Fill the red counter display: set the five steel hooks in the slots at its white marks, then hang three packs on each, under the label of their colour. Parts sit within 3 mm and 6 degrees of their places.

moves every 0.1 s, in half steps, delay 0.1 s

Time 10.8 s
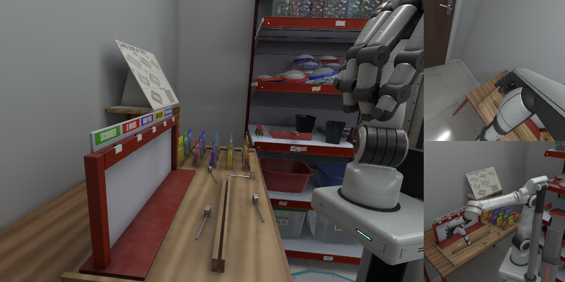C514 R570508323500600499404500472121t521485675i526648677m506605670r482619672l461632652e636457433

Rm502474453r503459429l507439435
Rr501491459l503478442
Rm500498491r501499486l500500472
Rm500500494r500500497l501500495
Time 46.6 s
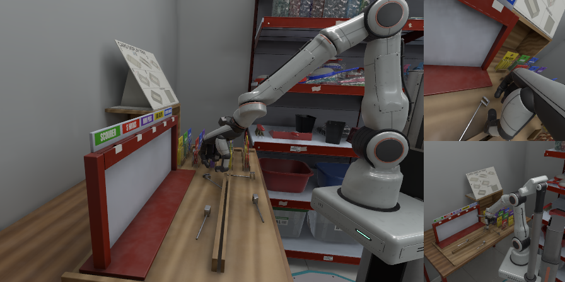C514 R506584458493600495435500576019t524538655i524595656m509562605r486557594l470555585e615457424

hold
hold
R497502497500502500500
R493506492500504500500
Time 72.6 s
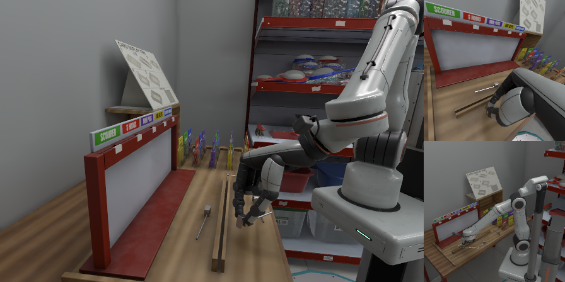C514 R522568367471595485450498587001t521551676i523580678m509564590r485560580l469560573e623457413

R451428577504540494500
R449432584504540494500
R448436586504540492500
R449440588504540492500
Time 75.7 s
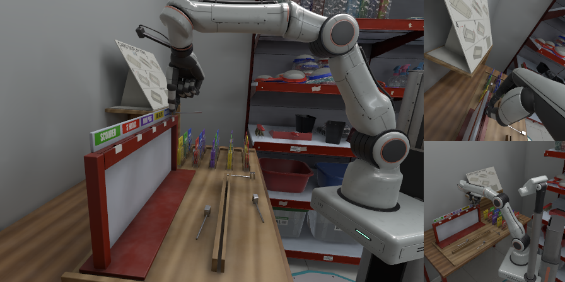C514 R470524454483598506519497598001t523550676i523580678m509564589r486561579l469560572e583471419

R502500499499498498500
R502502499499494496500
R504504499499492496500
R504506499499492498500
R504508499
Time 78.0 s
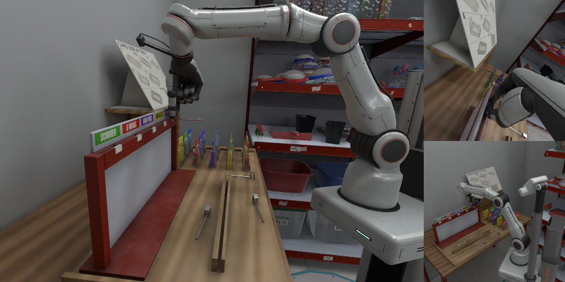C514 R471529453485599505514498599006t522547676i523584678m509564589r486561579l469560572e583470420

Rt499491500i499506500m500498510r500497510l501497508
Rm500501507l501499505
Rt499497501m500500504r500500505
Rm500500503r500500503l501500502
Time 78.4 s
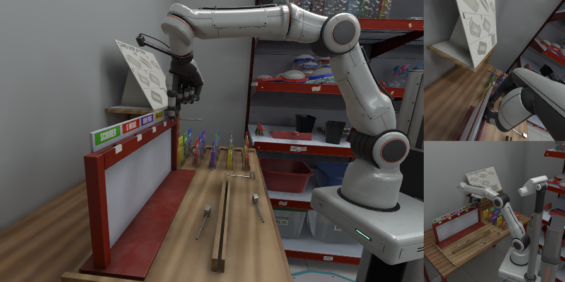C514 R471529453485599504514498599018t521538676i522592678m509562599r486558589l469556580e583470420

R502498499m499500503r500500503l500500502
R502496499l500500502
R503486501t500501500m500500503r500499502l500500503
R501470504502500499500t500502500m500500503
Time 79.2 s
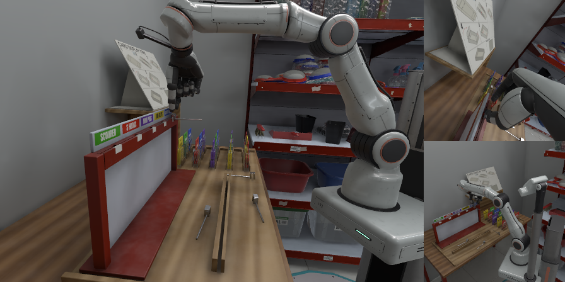C514 R470523458486599508513494599015t521541677i522592678m509562605r486557594l470555585e582471420

R502514516502500499500m499500501
R503520508
R503516501
R502512499i501500500
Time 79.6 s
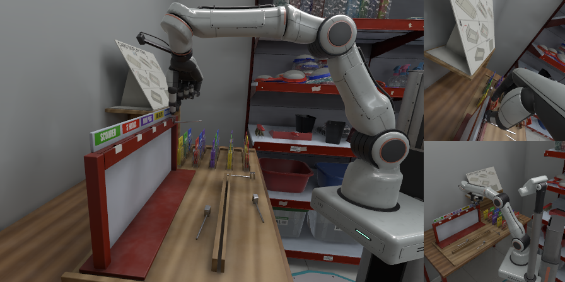C514 R470527460486599509513493599015t521541677i522592678m508562605r486557594l470555585e582471421

R504506499
Rm499500500
R503500501
hold
Rm499500500
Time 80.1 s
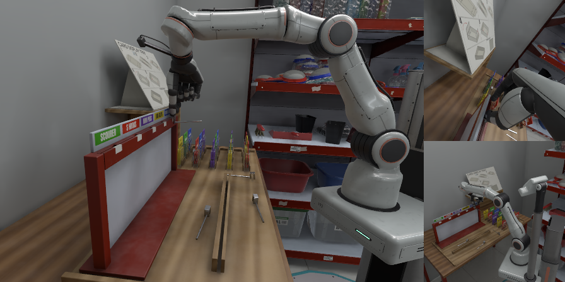C514 R470527460486599509513493599014t521541677i523592678m507562606r486557594l470555585e582471421

R502496499t500494499i500505500
R504488501t500487499i500511500m499500500
R507478495t500483500i500516500
R513468489i500514500
R522474471499502498500
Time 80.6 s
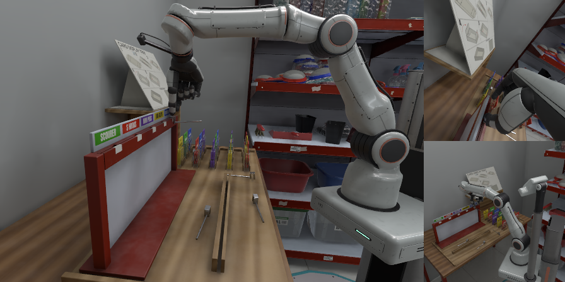C514 R471524459486599509513493599035t521527676i524605678m507562606r486557594l470555585e584470420

R531486449499504496500
R541504424498504494500
R548518409498502494500
R551530403498502494500
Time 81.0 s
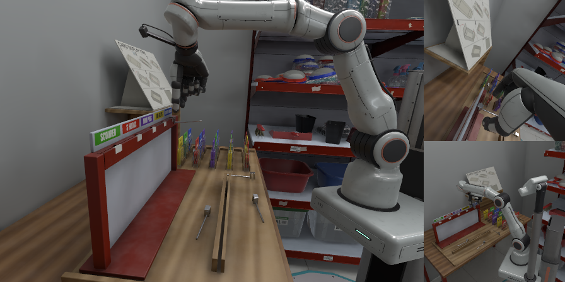C514 R480524443489599508515494599041t521523677i524610678m506562606r486557594l470555585e589467416

R552538401498504494500i499500500m501500500
R552546403498504494500
R551552405497504492500
R548558409495504493500
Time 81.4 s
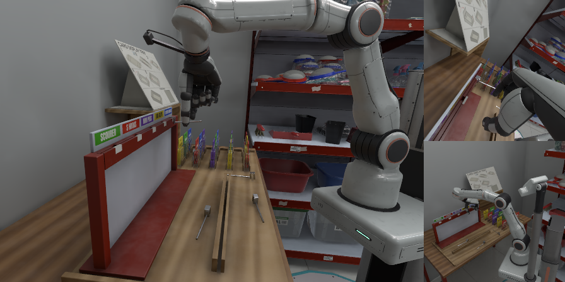C514 R491534422492599508518494598042t521523677i523610678m507562605r486557594l470555585e593465410

R545562412495504493500
R544568416495504493500i499499500
R542574421495504493500m501500500
R540582426495504493500
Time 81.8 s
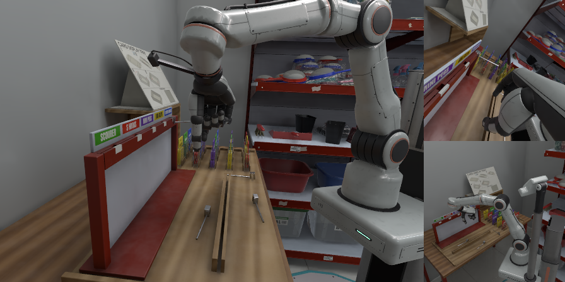C514 R499547405496600506520495598041t521523677i522610678m508562605r486557594l470555585e593466405

R536586434496504495500i499500500
R532588446496504495500
R524586460496502495500
R515570476494502496500
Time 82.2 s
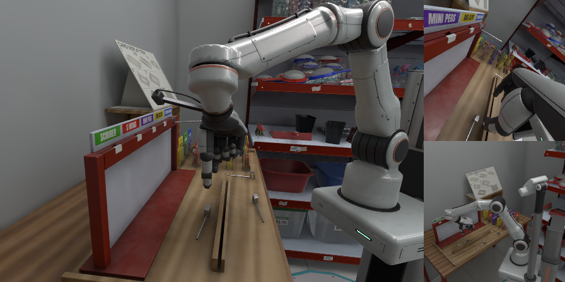C514 R506568390500600505523495597041t521523677i521610678m508562605r486557594l470555585e589470398

R509546488
R504522499
hold
hold
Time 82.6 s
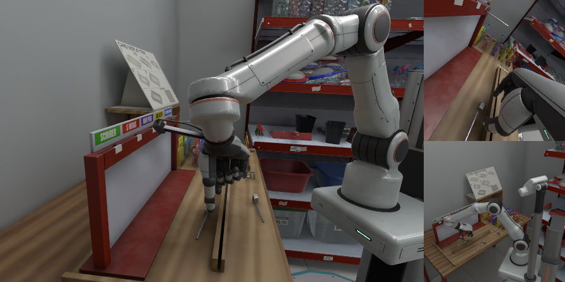C514 R507575388501600504524496597041t521523677i521610678m508562605r486557594l470555585e587472397

hold
hold
hold
R499498503
hold
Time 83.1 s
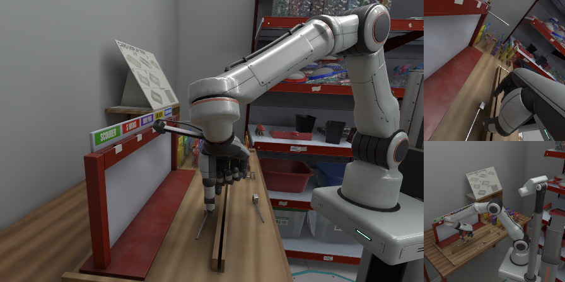C514 R507575388501600503524497597041t521523677i521610678m508562605r486557594l470555585e587472397

hold
hold
R497504503t500507500i500494500
R491508503500498500500t500512500i500489500
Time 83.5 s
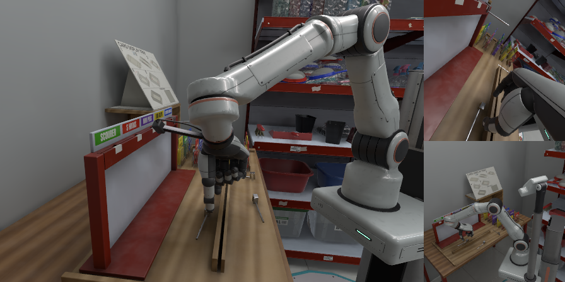C514 R507575389501600503524497597040t521524677i521609678m508562605r486557594l470555585e586472397

R485514505t500513500i500488500
R485518505500498500500t500511500i500488500
R491522503t500503499i500496499m500500499r500500499l500500499
R496520501t501500500i500498500m500501500l500501500
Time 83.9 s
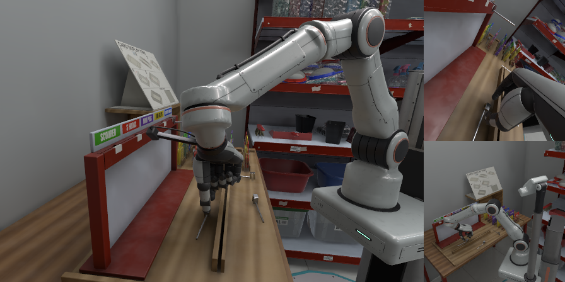C514 R503580389501600503522496597019t521538676i522595678m509562605r486557594l470555584e583474396

R501516502t501500500i500498500l500501500
R503512501t500505499i500493499m500500499r500501499l500500499
R501506502t500501500i500498500m500500501r500500501l500499500
R501500502t500502500i500498500r500500501
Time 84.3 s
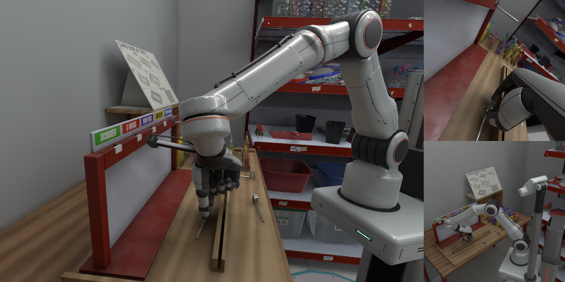C514 R503583389501600503522496597015t522540676i522591678m509562604r486557593l469556584e582475396

Rt500505499i500495499m500500498r500500498l501500498
Rt499500500i500499500m500500501r499500500l501500500
Rt499501500i499499500m500500501
Rt500502501i500498501m500500502r500500502
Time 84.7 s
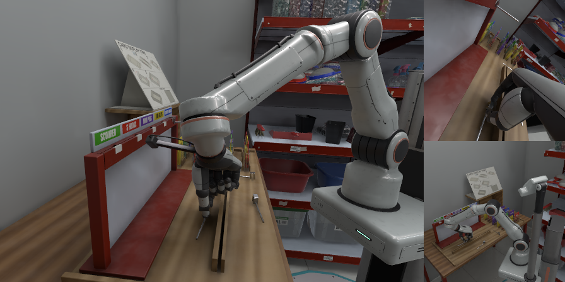C514 R503583389501600503522496597014t521541676i522591678m509562605r485557593l470555584e582475396

hold
Rt500504500i500495500
Rt500505500i500494500
Ri500494500
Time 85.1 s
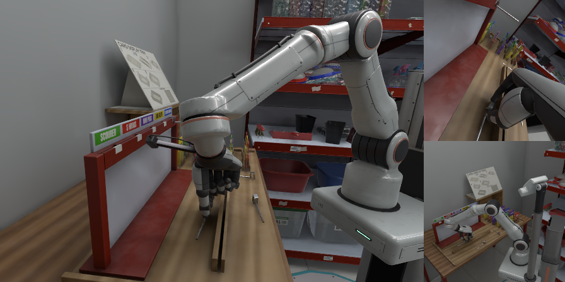C514 R503583389501600503522496597007t521545676i522586678m509562606r486557594l470555584e582475396

Rt500504500i501494500
Rt500502499i500496498m500500499r500500499
Rt501507498i502492497m500500496r500501496l500501497
Rt501512496i502488495m500499495r500500496l501500496
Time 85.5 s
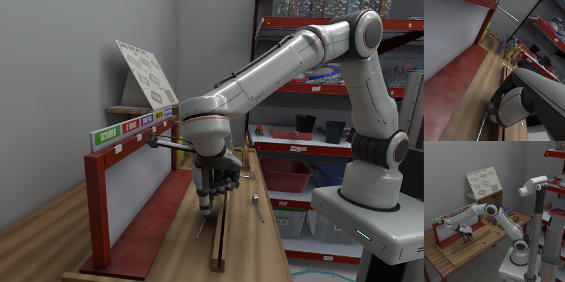C514 R503583389501600503522496597005t521546677i522583678m509562604r486557593l470555584e582475396

Rt501513496m500500495r500500496l501501496
Rt501513496m500500495r500500496l501501496
Rm500500495r500500496
Ri502488497m500500496r500501496l501501497
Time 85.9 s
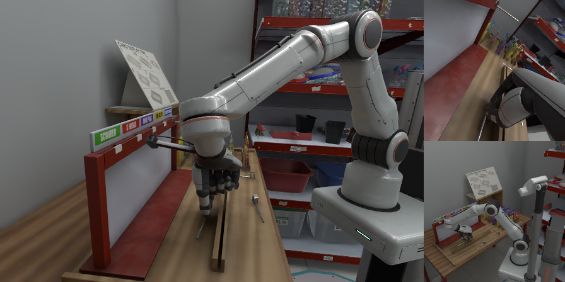C514 R503583389501600503522496597004t521547676i523583678m509562598r486557587l470557578e582475396

Rm500500496r500501496l500501497
Rm500500496r500501496l500501497
R501494502500498500500
R499490503500496500500m500500496r499501497l500501497
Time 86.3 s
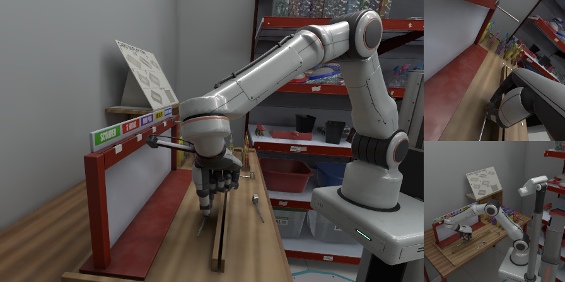C514 R503582389501600504522496598004t521548676i523583679m509562593r486558583l470558575e582475396

R490484501500488500500
R478482504500480500500m500501497r499502498l500501498
R468492505500476500500
R464502506498472501500
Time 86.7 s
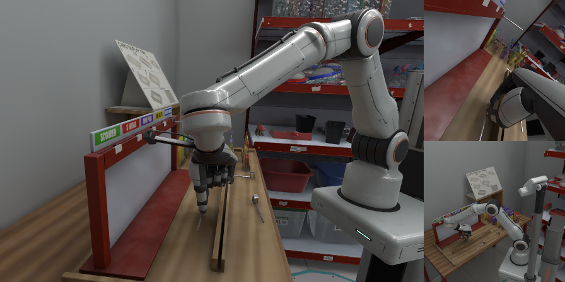C514 R498580390501600504508496600004t521548676i523583679m509563590r486560580l469559573e583474396

R474510505498478501500t502511497m500501499r500502499
R489512504501488502500
R497512503
R503506501
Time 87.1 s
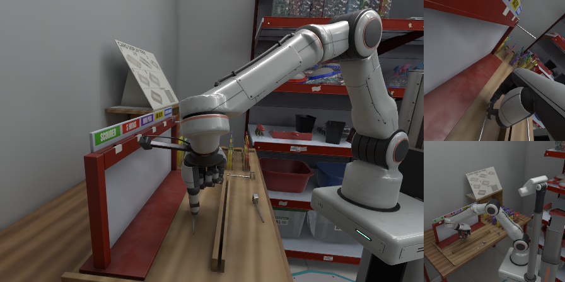C514 R494583391501600504497496600005t522548676i523583679m509564589r486561580l469559572e582475396

R503502501
hold
hold
Rt501509498i501491497
Rt500503499i500497499
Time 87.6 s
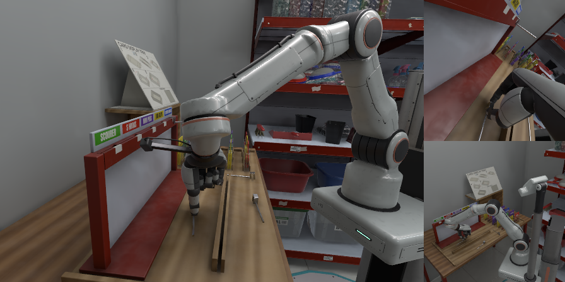C514 R494583391500600504497496600005t522548676i523583679m509564589r486561580l469559572e582475396

Rt500499500i500501500
Rt500499500
Rt500499500i500502500
Rt501498500i500503500
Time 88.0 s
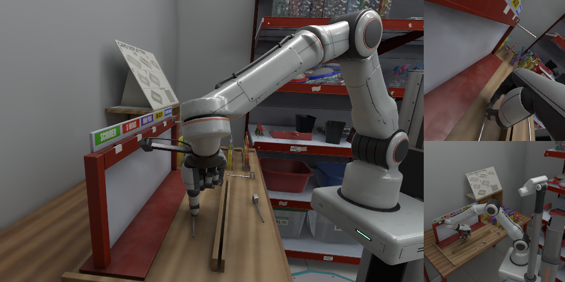C514 R494583390500600504497496600008t521545676i523585679m509564589r486561580l469559572e582475396

Rt500494500i499508500m500499502r500499502l500499502
Rt500488500i499513500m500500503r500500505l501497504
Rt500484500i499516499m500498510r500497508l501497508
Rt500482500i499516499m500499506r500499504l501499505
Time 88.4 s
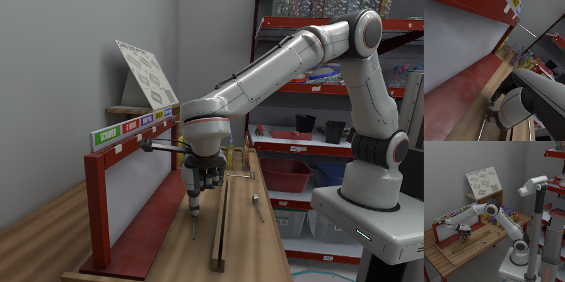C514 R494583391500600504497496600021t521537676i522595679m509563591r486560583l469557575e582475396

Rt500488500i500512500m499498511r500496506l500499503
Rt500495500i500507500m499500508r500497505l500500502
Rl500500502
Rr500500503l501500502
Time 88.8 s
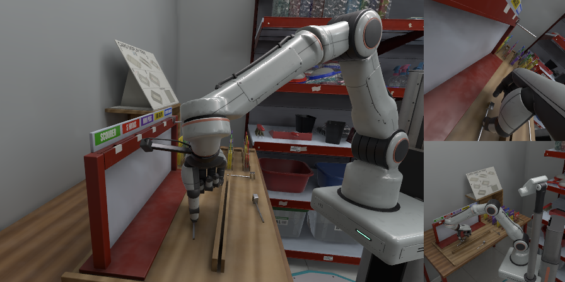C514 R494583391500600504497496600041t521523676i522609678m509561604r486556591l469556580e582475396

Rr500501502l501500502
Rl501500503
hold
R503496501
R503492501
R501482502500498500500
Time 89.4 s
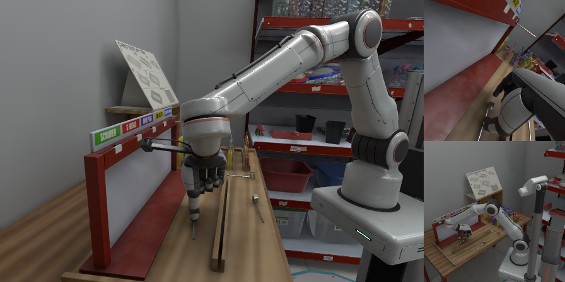C514 R495583391500600504497496600041t522523676i522610678m508562605r486557593l470556584e583475396

R501472502499494498500
R500470500501484496500
R498474501501472491500
R498482501502460487500
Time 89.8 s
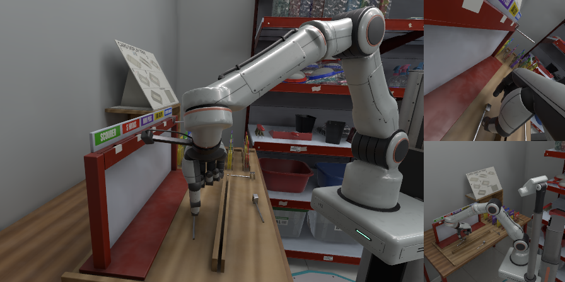C514 R494577390504600505485496599041t522523676i522610678m508562605r486557593l470556584e586472398

R498488501504450486500
R500492500505446485500
R501490497508448487500
R501490497509448488500
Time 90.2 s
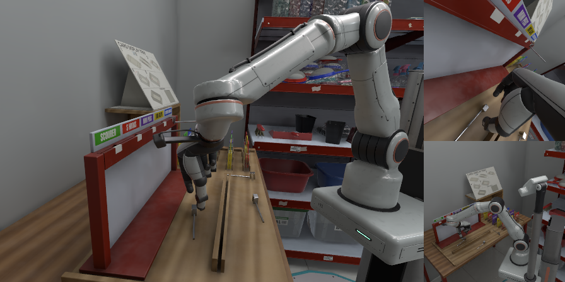C514 R494575391512599511451496587041t522523676i522610678m508562605r486557594l470556584e591469400

R501490497509446488500
R502492499511446490500
R504492499512448492500
R506492498513448493500
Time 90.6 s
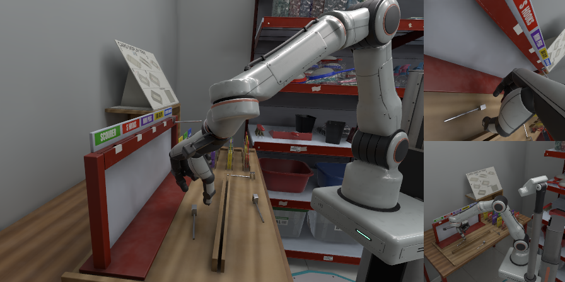C514 R494573391514596525420496560041t522523676i522610678m508562605r486557594l470556584e597465402

R506494498513446493500
R506496498513446495500
R506500498514448497500
R508506497513454500500
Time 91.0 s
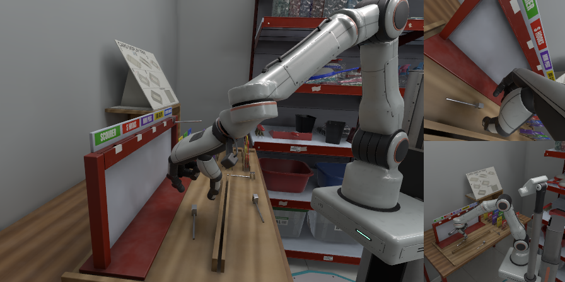C514 R495572391505592540402496521041t522523676i522610678m508562605r486557594l470556584e604462406

R506510500511462500500
R504512501506474500500
R503512501502486499500
hold
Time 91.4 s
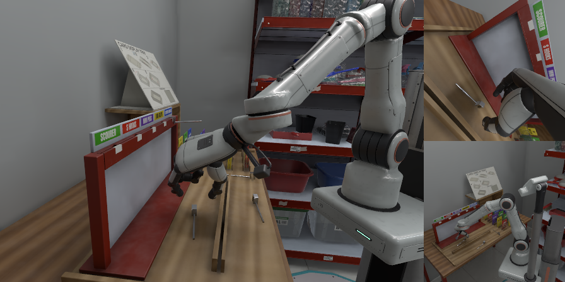C514 R495575390494588547400496496041t522523676i522610678m508562605r486557594l470556584e606461407

hold
hold
R502504499498500501500t500506500i500495500
R501512497t500512500i500489500
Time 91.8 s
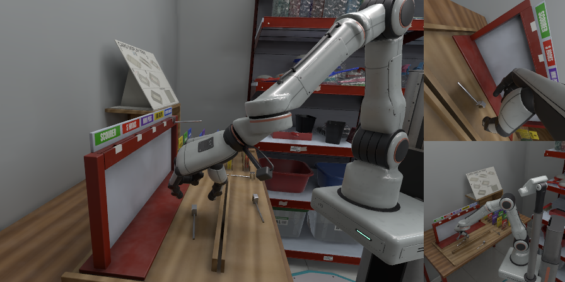C514 R495576390494588547400496494040t522524676i522609678m508562605r486557594l470556584e606461407

R499518496500498500500t500512500i500489500
R499522496t500511500i500489500
R501522497t500501500i500498500
R502522499t500504499i500494499m500500498r500501498l500500498
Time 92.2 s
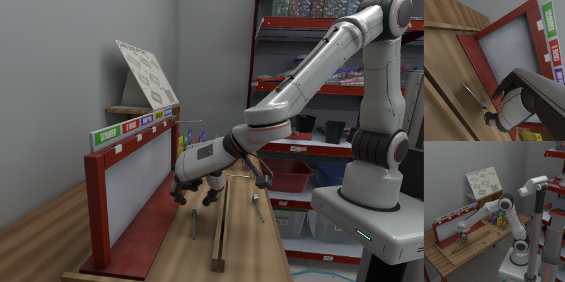C514 R494581389494588547400496494021t522537676i522597678m509562605r486557594l470556584e604462406

R500516500t500501500i499497500m500500501r500500501l500500501
R501510502t500501500i500498500m500500501r499500500l500500501
R503504501t500505499i500495499m500500498r500500498l501500499
Rt500502500i500498500m500500501r500500501l501500500
